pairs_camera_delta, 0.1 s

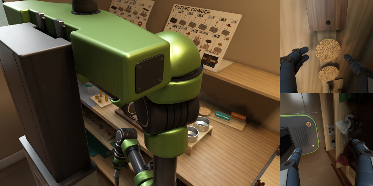R -58 386 1056, 22 70 68, 70 -60 39, 126, tips 0 -75 146, 12 74 147, -12 74 147. L 306 56 1357, 11 79 61, 69 -50 52, 93, tips 0 56 146, 12 -54 147, -12 -54 147. Base. Camera 1623, 0 -85 -52

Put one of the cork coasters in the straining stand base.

R: position x=+0 y=+0 z=+0 index index_x=+0 index_y=+0 index_z=+0 middle middle_x=+0 middle_y=+0 middle_z=+0 | L: position x=+6 y=+8 z=+14 rotation rx=-3.8 ry=-2.1 rz=+3.4 grip=+1 thumb thumb_x=+0 thumb_y=+0 thumb_z=+0 index index_x=+0 index_y=+1 index_z=+0 middle middle_x=+0 middle_y=+1 middle_z=+0
